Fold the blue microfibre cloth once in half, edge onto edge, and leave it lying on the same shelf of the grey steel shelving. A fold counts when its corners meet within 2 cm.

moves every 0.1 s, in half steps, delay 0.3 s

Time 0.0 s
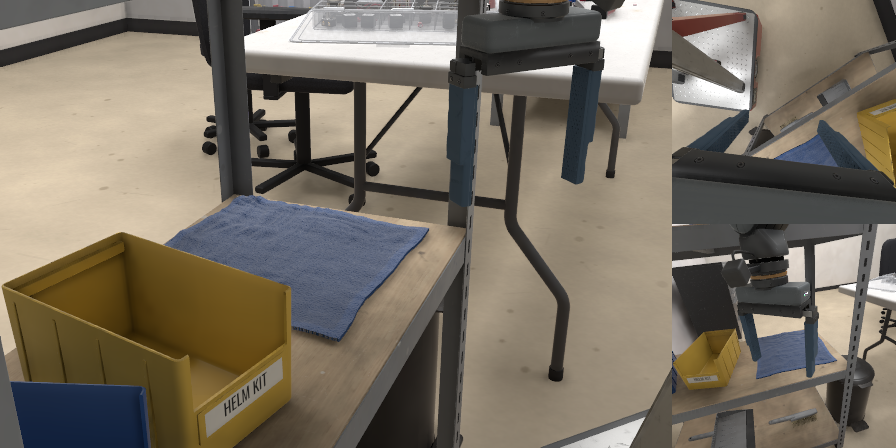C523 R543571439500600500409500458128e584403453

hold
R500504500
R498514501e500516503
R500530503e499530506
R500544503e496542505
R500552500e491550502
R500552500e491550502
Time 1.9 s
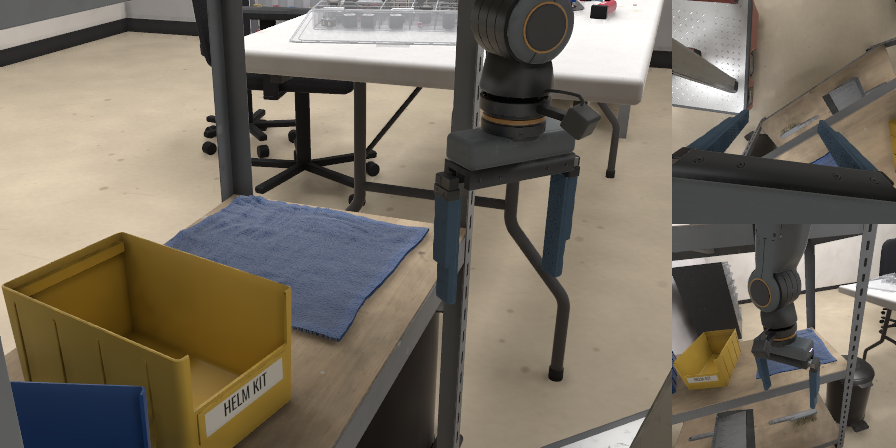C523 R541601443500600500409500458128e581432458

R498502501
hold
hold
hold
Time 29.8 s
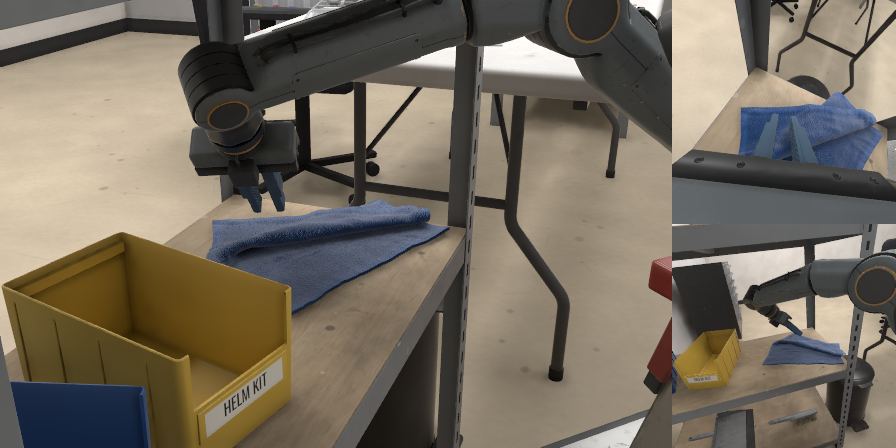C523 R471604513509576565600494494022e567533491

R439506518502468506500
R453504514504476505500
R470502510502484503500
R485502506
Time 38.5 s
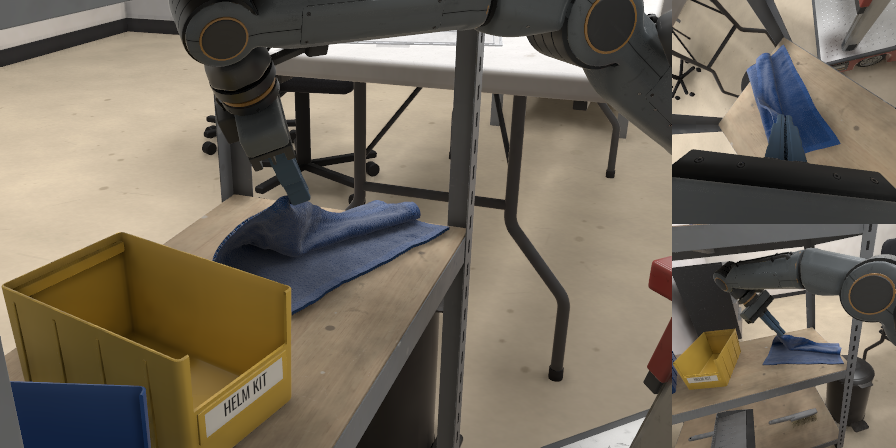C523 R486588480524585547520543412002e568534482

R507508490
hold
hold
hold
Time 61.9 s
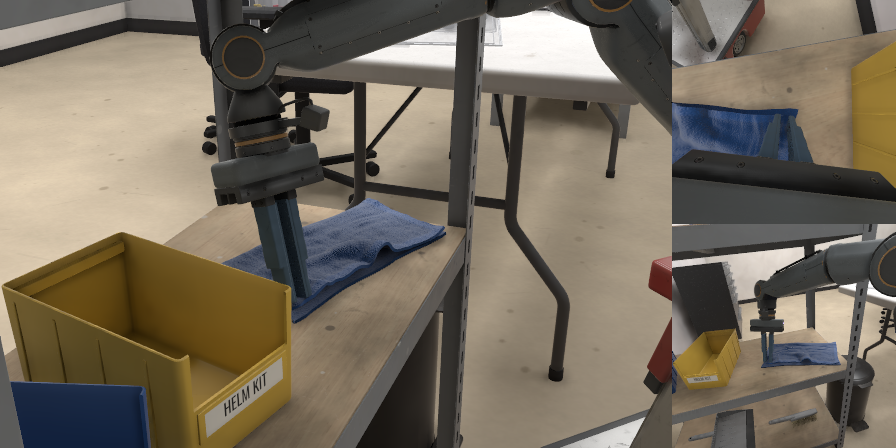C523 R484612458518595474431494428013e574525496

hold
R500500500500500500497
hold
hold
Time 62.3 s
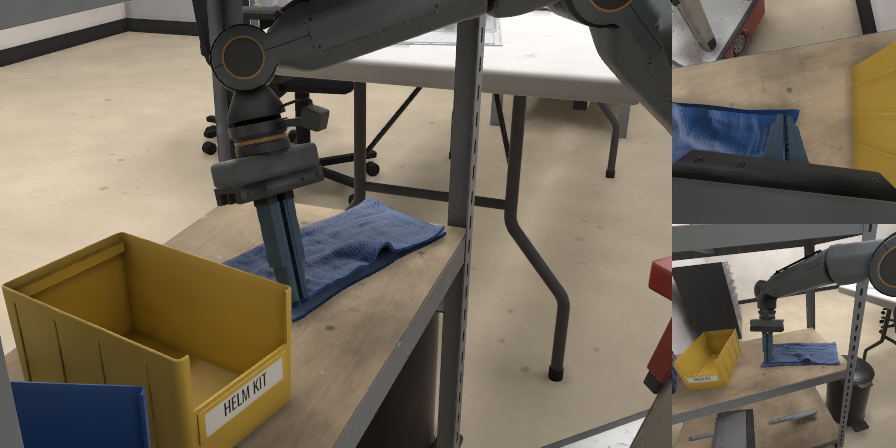C523 R484612458518595474431494428005e574525496

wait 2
R501486494501498492508
R501472492502496486500
R502468486503494483500
R503470483503494483500
R502478479502496486500
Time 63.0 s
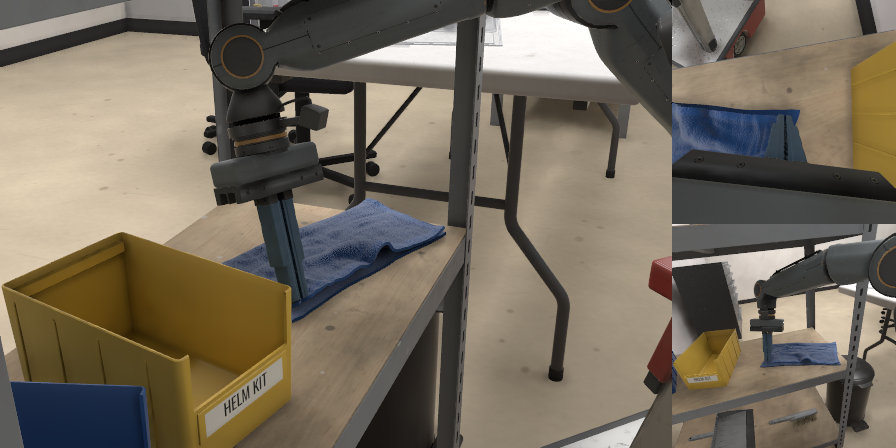C523 R484611458520595475431495428003e573526495

R502490476501498492500
R502508479
R501522487500500500500
R499530496
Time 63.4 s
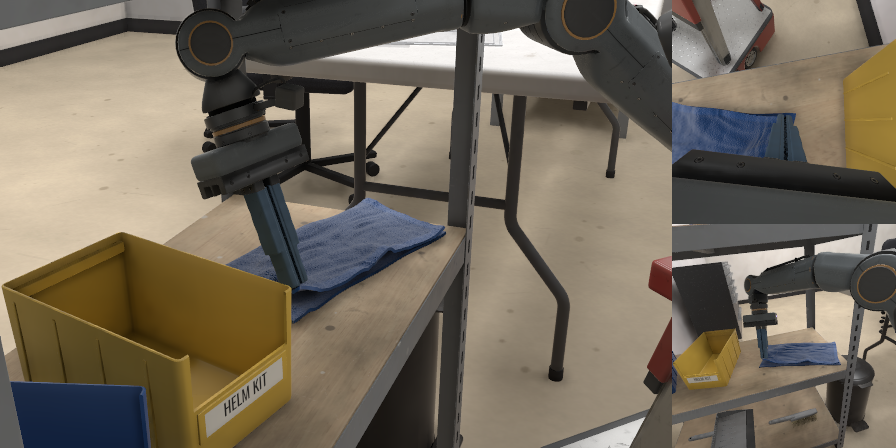C523 R485605455531592478433505426002e566533492

R499526498500500503500
R499516498
R500506500
hold
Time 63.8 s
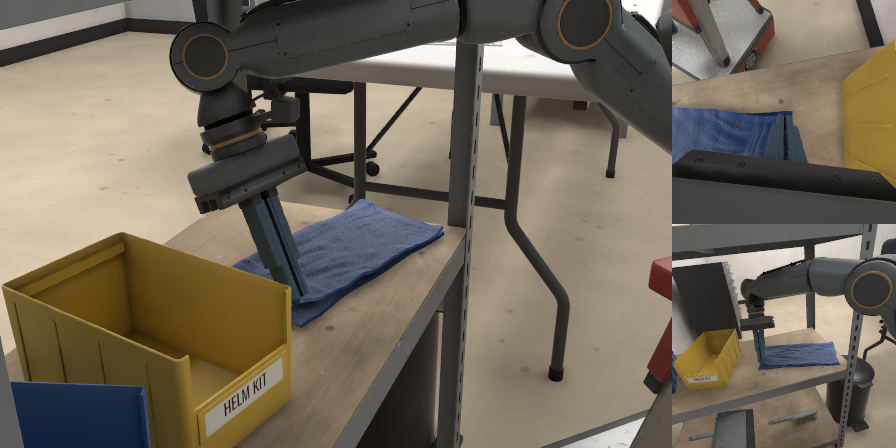C523 R485609452532592478434505426003e565535491

hold
R500498500500500500519
hold
hold
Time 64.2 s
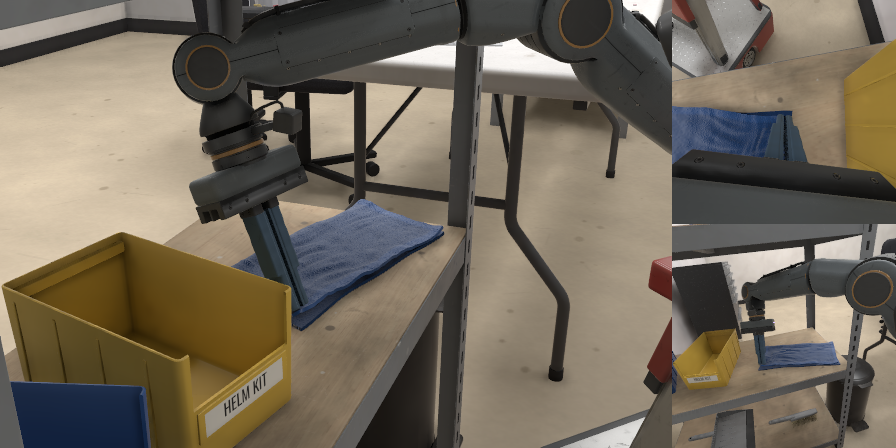C523 R485611451531592478433505425003e565534491

hold
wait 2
R499500498
R492500486
R485496476
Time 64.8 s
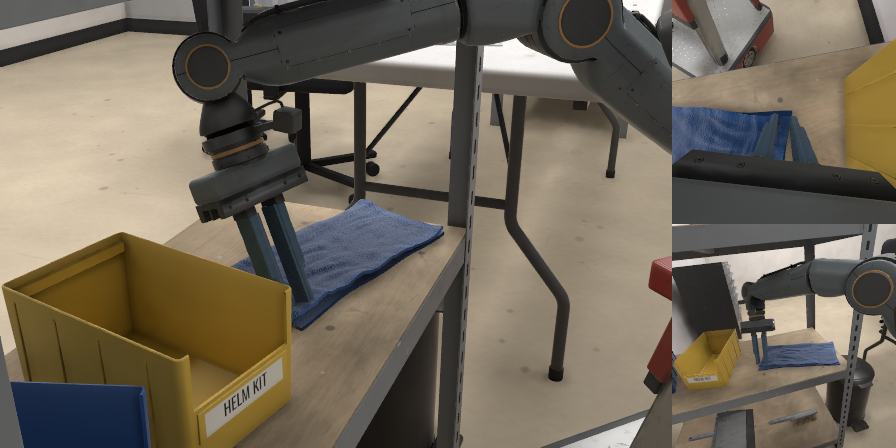C523 R485611451531592478433505425022e565534491

R484484475
R487470479500500500538
R500464483504502499500
R514462485512504499500
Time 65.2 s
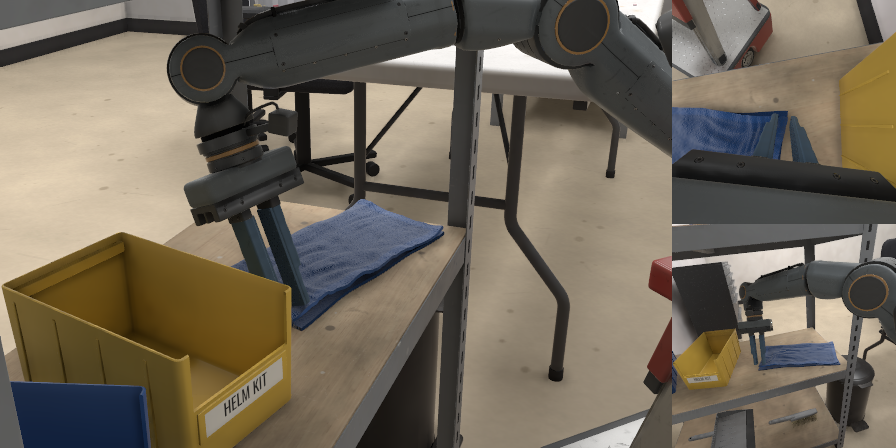C523 R484611449531592478433505426022e563536489

R533462481520506497500
R545464477526508495535
R555464474524510489500
R555464477518512484500
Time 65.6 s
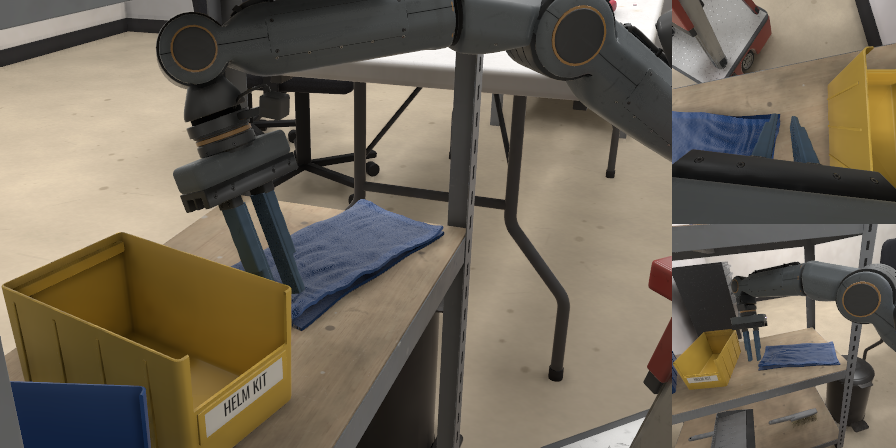C523 R483604445532593481432508427035e563538487

R544468482513512483500
R532476486508510487500
R517488493
hold
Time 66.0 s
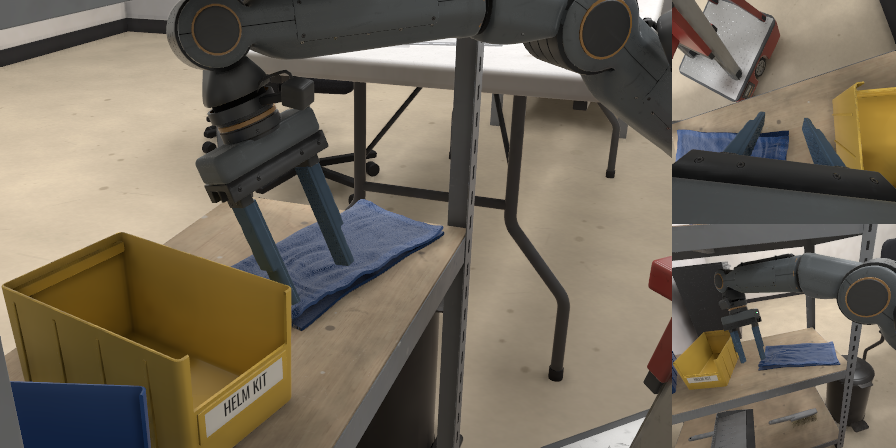C523 R492598441535593493429522433070e567535481

R500500500499500498500
hold
hold
hold
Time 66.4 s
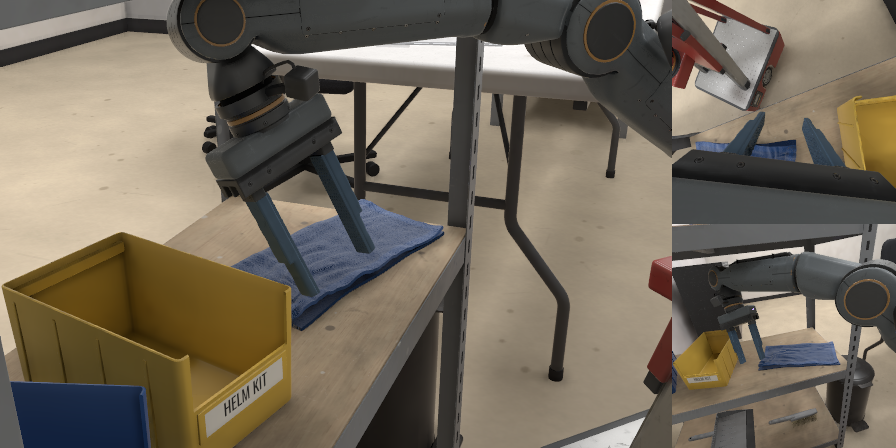C523 R498593438541591496427530439070e567536480

hold
hold
hold
hold
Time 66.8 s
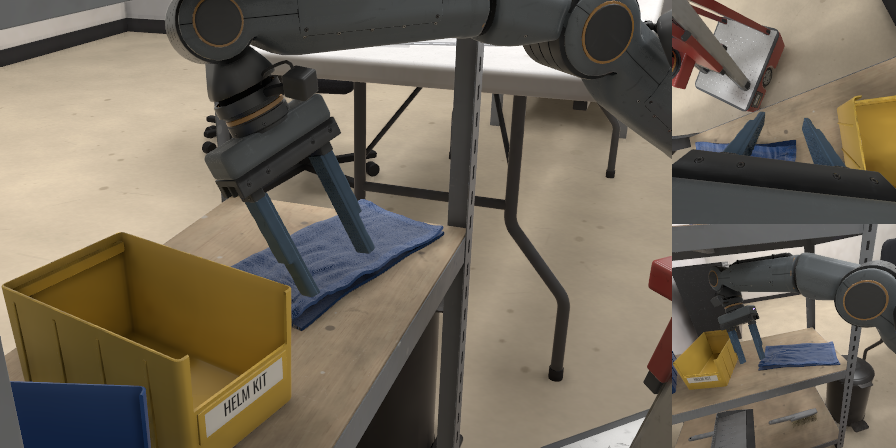C523 R498593438542591495427530438070e566536480

hold
hold
hold
hold
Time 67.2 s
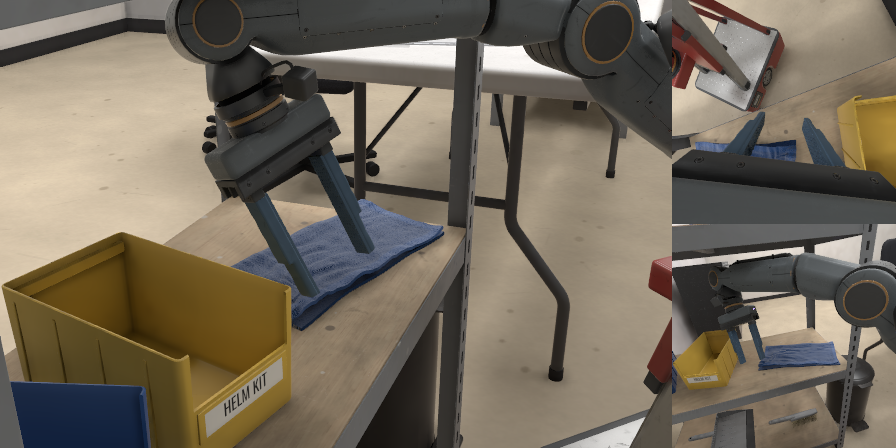C523 R498593438542591495427530438070e566536480

hold
hold
hold
hold
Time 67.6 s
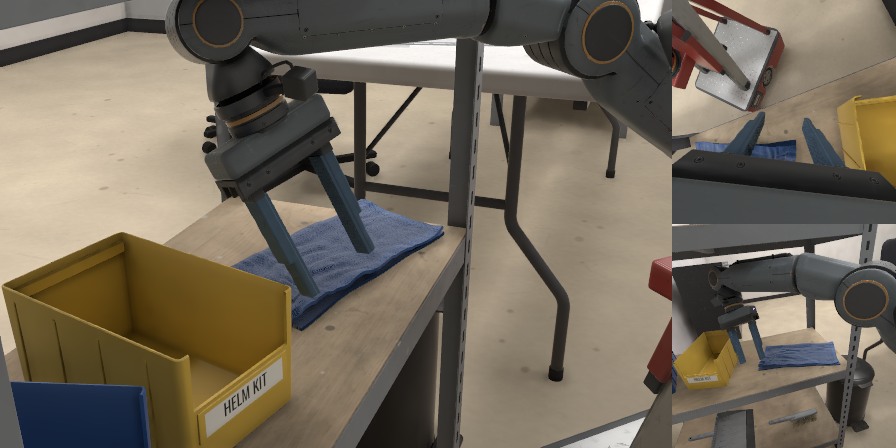C523 R498593438542591495427530438070e566536480

done
